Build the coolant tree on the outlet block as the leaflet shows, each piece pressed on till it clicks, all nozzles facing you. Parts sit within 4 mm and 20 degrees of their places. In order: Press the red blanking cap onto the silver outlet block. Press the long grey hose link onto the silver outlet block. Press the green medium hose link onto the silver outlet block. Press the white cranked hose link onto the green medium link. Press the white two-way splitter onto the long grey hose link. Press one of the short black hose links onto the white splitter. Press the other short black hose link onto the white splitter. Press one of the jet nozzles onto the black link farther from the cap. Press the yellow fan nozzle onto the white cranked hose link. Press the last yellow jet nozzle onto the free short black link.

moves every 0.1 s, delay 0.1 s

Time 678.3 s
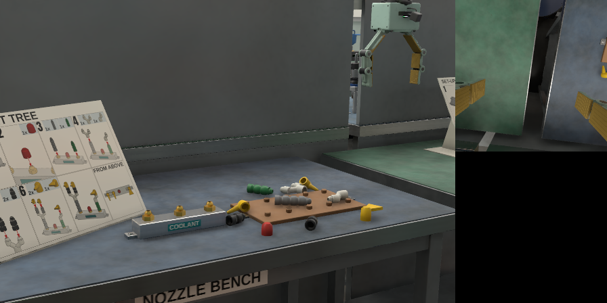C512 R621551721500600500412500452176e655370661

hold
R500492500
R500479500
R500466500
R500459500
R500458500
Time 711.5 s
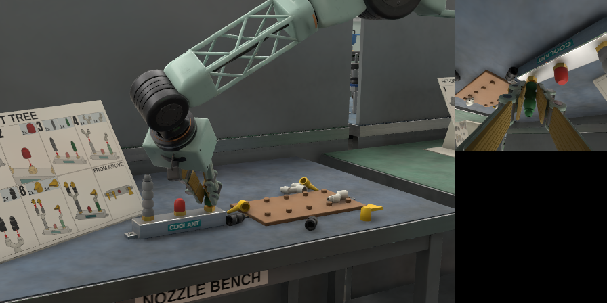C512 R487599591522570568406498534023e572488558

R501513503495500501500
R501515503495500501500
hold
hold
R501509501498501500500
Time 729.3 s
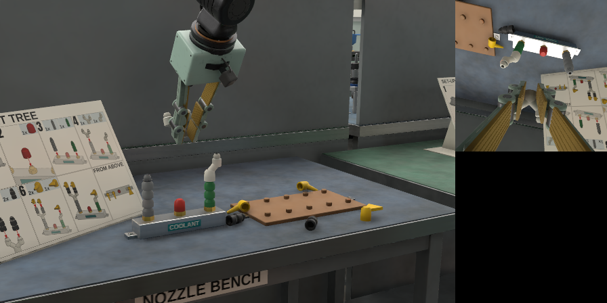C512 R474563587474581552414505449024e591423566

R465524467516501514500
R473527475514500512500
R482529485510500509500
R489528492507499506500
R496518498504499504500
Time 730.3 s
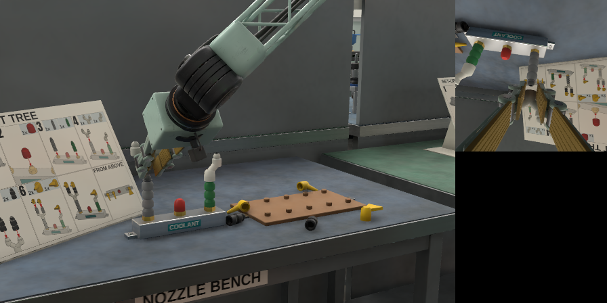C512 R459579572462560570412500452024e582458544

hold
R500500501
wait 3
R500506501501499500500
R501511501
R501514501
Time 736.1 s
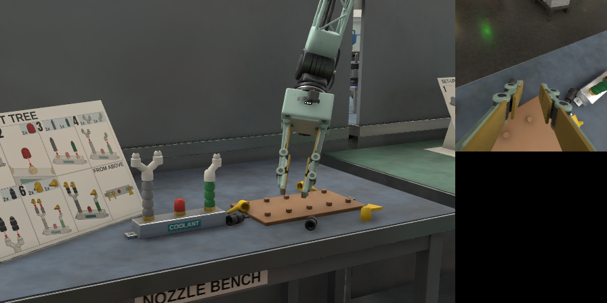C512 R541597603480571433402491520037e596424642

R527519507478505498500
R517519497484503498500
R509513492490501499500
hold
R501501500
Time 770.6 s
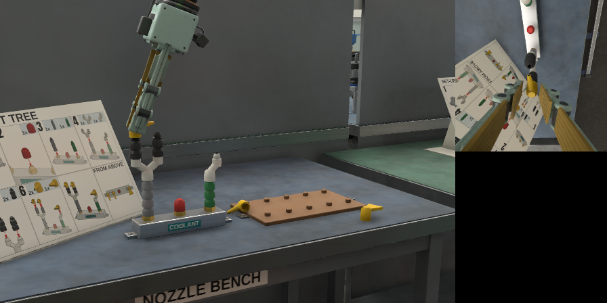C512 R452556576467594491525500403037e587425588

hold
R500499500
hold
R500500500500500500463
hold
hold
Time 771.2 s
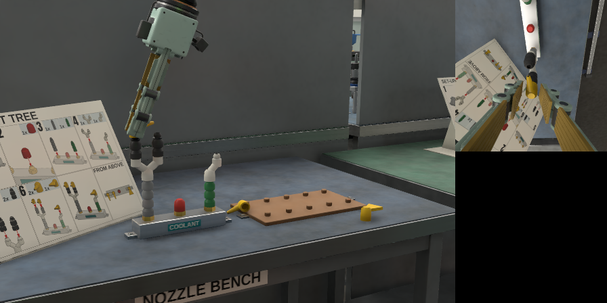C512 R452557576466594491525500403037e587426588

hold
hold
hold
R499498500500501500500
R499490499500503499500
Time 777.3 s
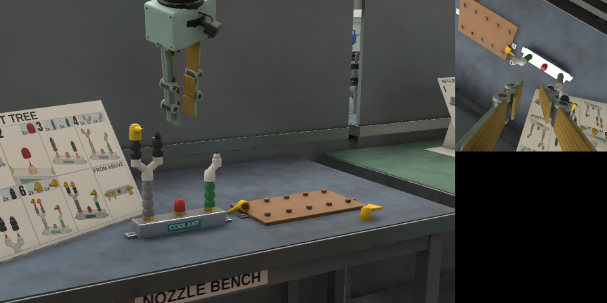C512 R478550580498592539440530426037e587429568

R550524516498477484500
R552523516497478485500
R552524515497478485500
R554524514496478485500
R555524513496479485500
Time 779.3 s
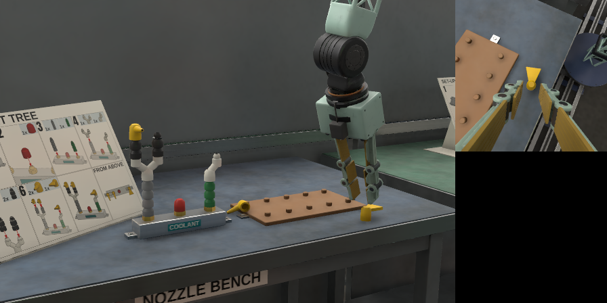C512 R578599602524593527573501432037e597409582

hold
hold
R502509503
R504518506
R506524507
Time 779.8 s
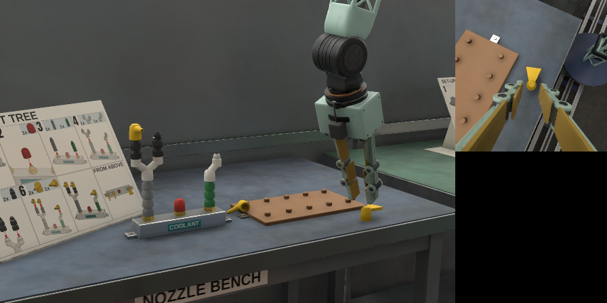C512 R578600602524593527573501432037e597410583

R506521506
R505517505
R503512504
R502506502
hold
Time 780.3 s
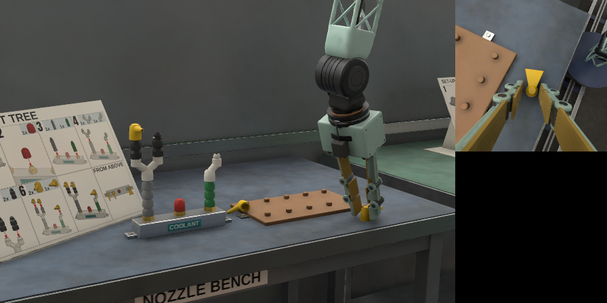C512 R580611605525593527573501432037e591418585

hold
hold
R500500500499500500463
hold
hold
hold
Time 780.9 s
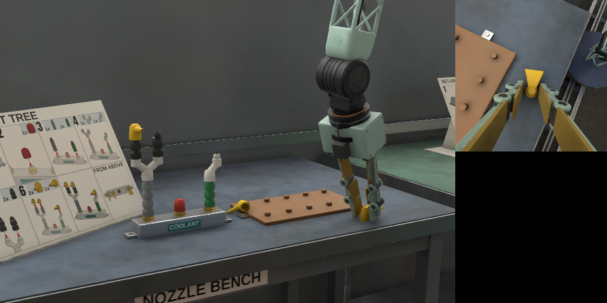C512 R580611606524593526573500432029e591418585

hold
hold
R498492500500502500500
R495477500500504500500
R487465499500509499500
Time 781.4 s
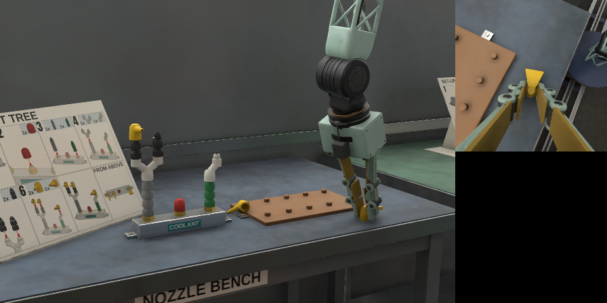C512 R580610605524593526572500431024e592418585

R476463498500517499500
R465466498500523498500
R459467497499527498500
R457469497499528499500
R456472497499528499500
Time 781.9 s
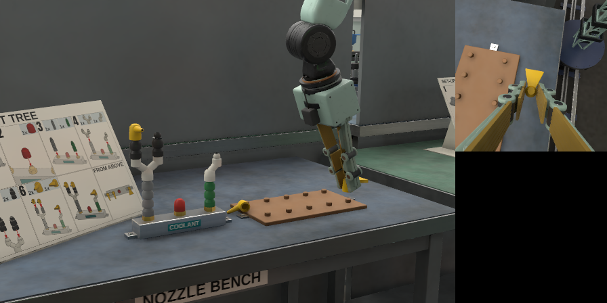C512 R567592604532593518547500412024e597410591

R456475498499529499500
R455476498499530500500
R455477497499530500500
R455477497499529500500
R454480497499529500500
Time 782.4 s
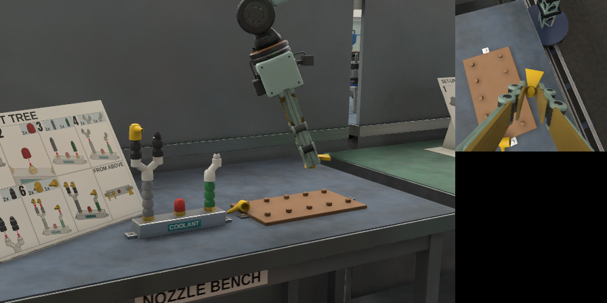C512 R544577603538593499497500400024e594414600

R453481497499530500500
R452481497498530501500
R451483496498530501500
R450485497498530501500
R449487497499529501500
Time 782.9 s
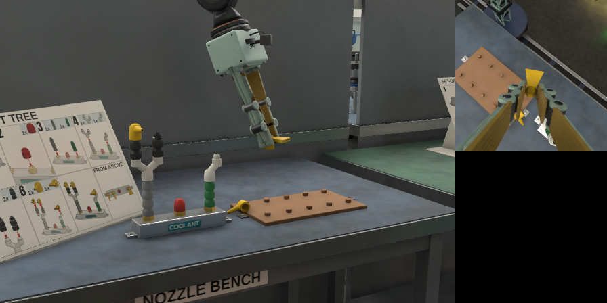C512 R519566601533592480447501415024e589423608

R452491497499527501500
R456496497499524502500
R465504498498519502500
R475512499499514502500
R485514499499509502500
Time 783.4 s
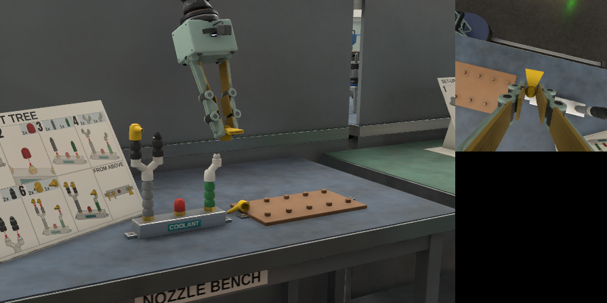C512 R496562599523592468416502445024e583435613

hold
hold
hold
hold
R500507500500498500500
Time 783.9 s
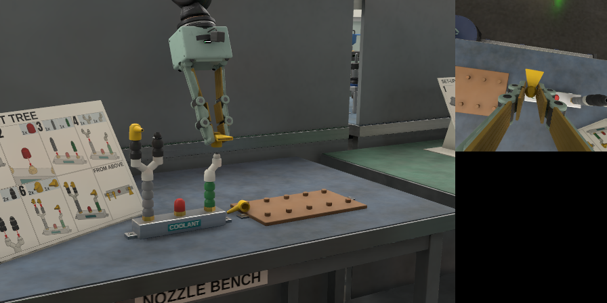C512 R493566599518592465412499452024e583437614

R500513500501497500500
R500516500
R500513500500499500500
R500510500
R500510500
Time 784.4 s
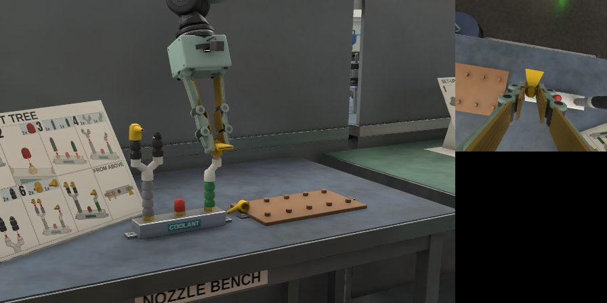C512 R493571599520592466414500449024e581441614

R500511499501500501500
R501511499
hold
R500508500
hold
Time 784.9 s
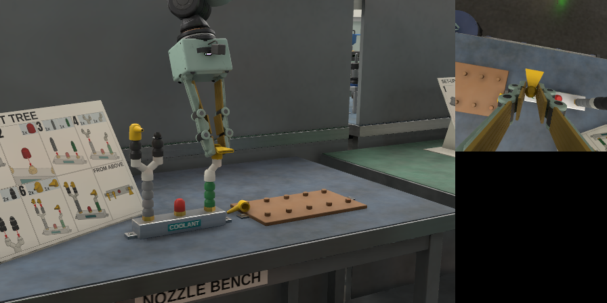C512 R493573599519592467414499449024e581441614

hold
R500505500
R499501500
R499499501500500500500
R499497501
hold
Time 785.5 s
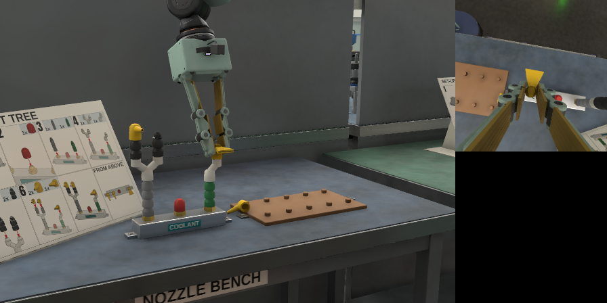C512 R493573599520592467414500449024e581441614

hold
R500496501500500500513
hold
hold
hold
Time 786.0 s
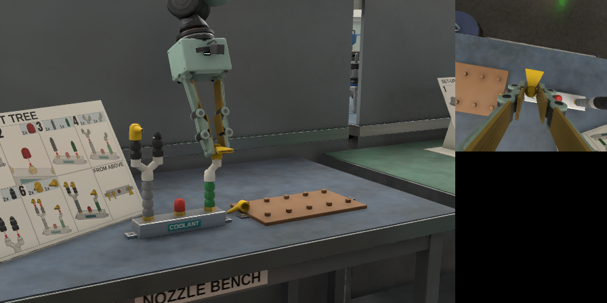C512 R493572599520592466414500449031e581441614

hold
R500501500
R499498501
R498493502
R497484506
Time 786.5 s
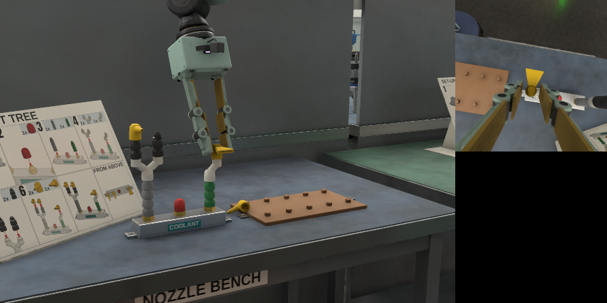C512 R493571600520592466414500449037e581441614

R496474510500501500500
R500474518498503500500
R510483528497506499500
R519505536495509498500
R523528535494510497500
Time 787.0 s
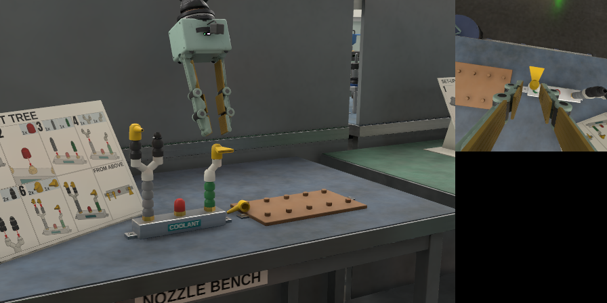C512 R493561607518592464412499453037e584436619

R523545530493511497500
R521552523494511497500
R518551515495509498500
R514547508496508498500
R510541503498506499500
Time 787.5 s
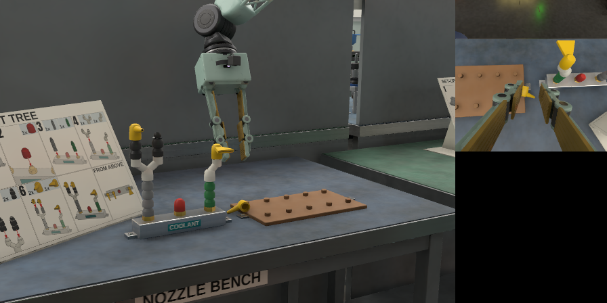C512 R504582621515586451405499470037e585442635

R507534498499504500500
R504523495500502500500
R502511497
hold
hold
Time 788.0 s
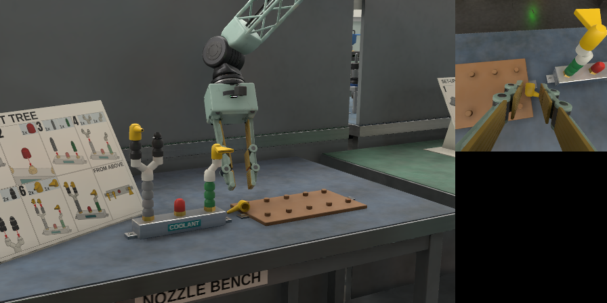C512 R507598620513584448403500476037e583450639

hold
R502508495
R503516490
R504521487
R503519488
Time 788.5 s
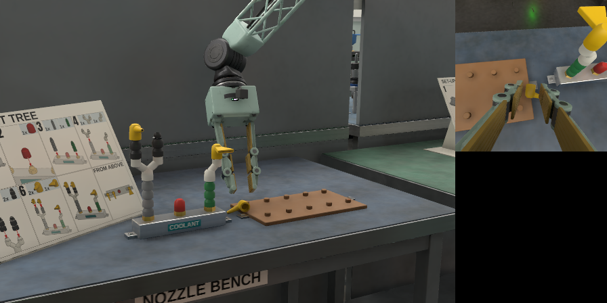C512 R508601619513585448403500476037e582451637

R503516490
R502512493
R501505497
R500501499
R500500500
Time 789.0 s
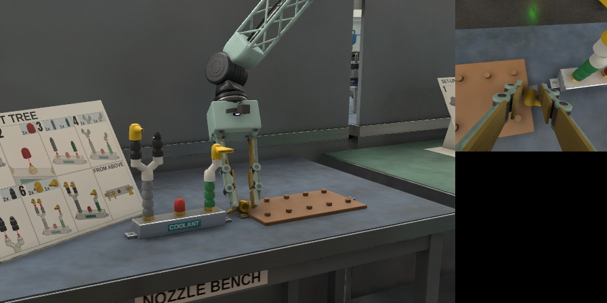C512 R509608614513585448403500476037e580454635

hold
R500500500500500500463
hold
hold
hold
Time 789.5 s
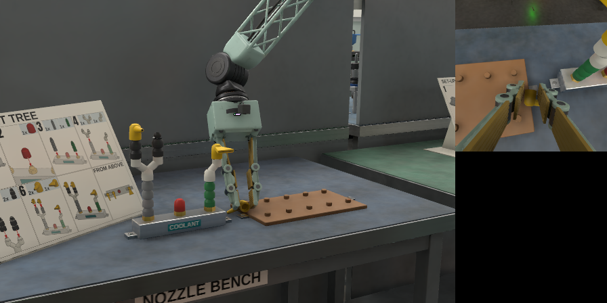C512 R509608614513585448403500476025e580454635

hold
hold
R500497500500499501500
R499483500501498502500
R498466500501496504500
R497452498502492509500
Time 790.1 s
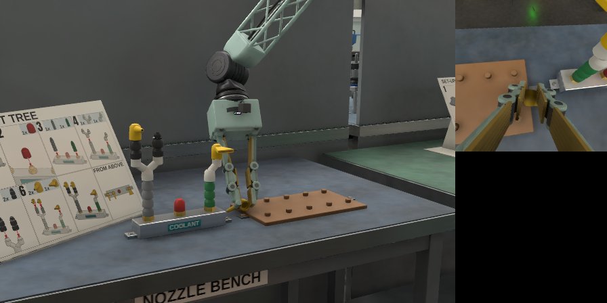C512 R509606614512585448403499475024e581452635

R495448496503487514500
R492445494504483518500
R490445494505481520500
R489446493505480520500
R488448492504481520500
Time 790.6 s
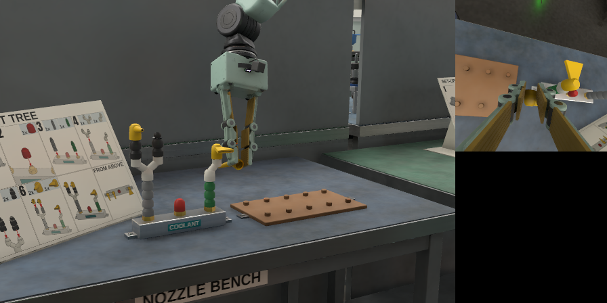C512 R506579612499589455416475452024e592424629

R486451491504481520500
R485453491504480521500
R484455490504480522500
R483458489503481523500
R482460488503481523500
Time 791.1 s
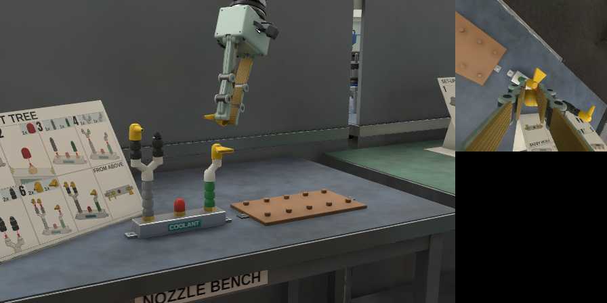C512 R499553607480589459453455425024e605403622

R480462488503481522500
R479465487504481522500
R477469486503481522500
R476473484503481523500
R473478483503481523500
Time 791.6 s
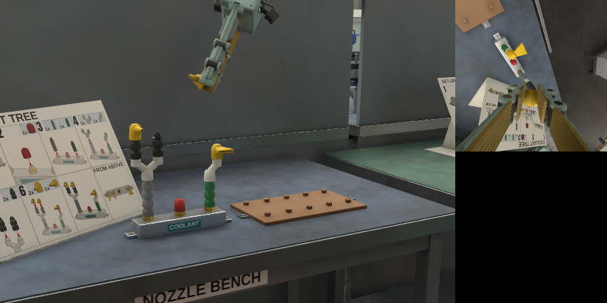C512 R488534600462581455501452412024e612394619

R471487482503481523500
R471496482502481522500
R473510483502481522500
R475520484501482522500
R479532486501483522500
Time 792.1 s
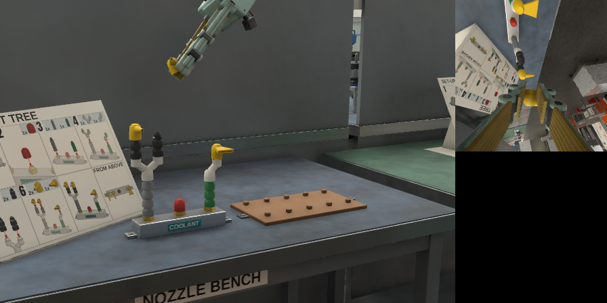C512 R474529591452568445548468418024e607400619

R482540489501484522500
R487543492501485520500
R491542495501487516500
R495537498501491512500
R498533499500495508500
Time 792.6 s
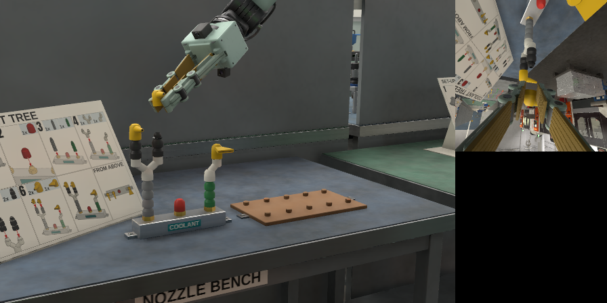C512 R465547585449553432577494437024e592421624

R500521499500498504500
hold
hold
hold
R499507500501499500500
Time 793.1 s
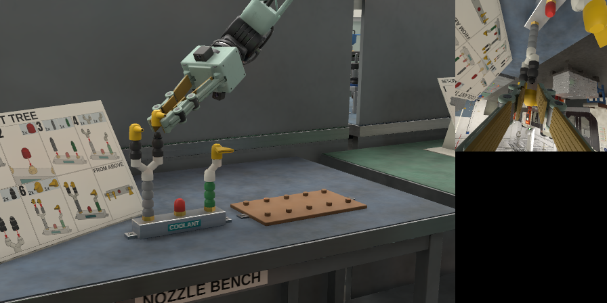C512 R465556585449550430580500441024e588429626

R498513500
R498515501
R500513500
R501510500
R500508499501501500500
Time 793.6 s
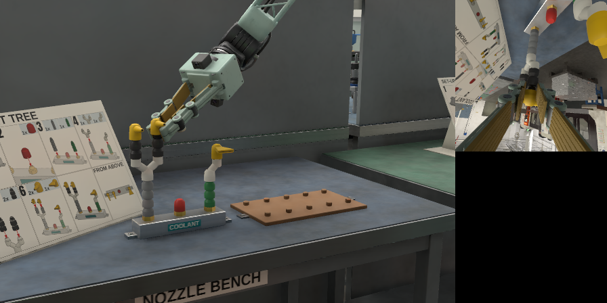C512 R464562585449550430581500442024e586434627

R498509499502500499500
R498509499502500498500
hold
hold
R498506499502501499500
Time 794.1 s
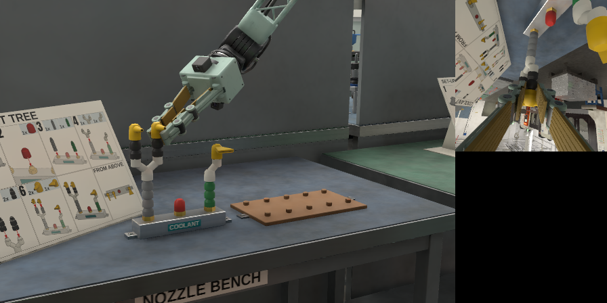C512 R465563585450550430581500442024e586435627

R499505499
R499502499501500500500
R500500500500500500500
R500498500499500500500
R500498500
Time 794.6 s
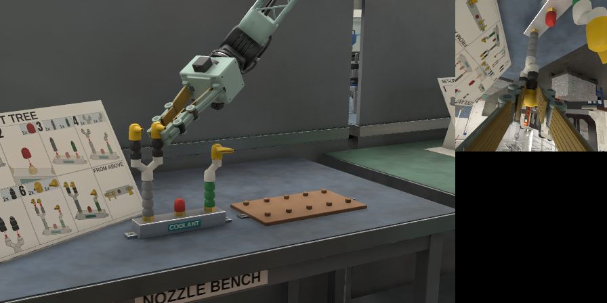C512 R465563585449550430581501442024e586434627

hold
R500497500500499501500
hold
hold
R500498501499500500511
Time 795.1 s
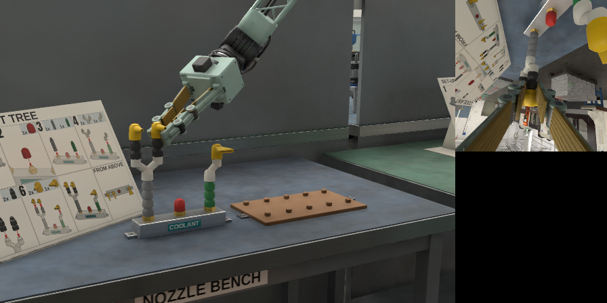C512 R465563585450550430582501442024e586434627

hold
hold
hold
hold
hold
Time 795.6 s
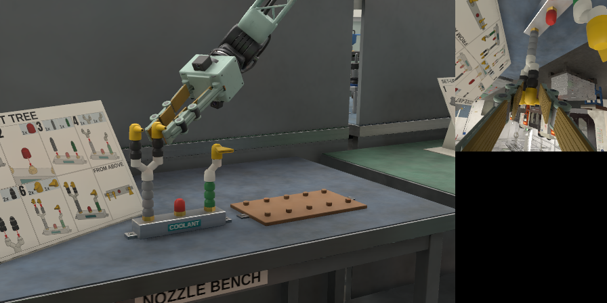C512 R465562585450550429582500442035e586434627

R502499501
R504496505
R509490512
R515483521
R518473525
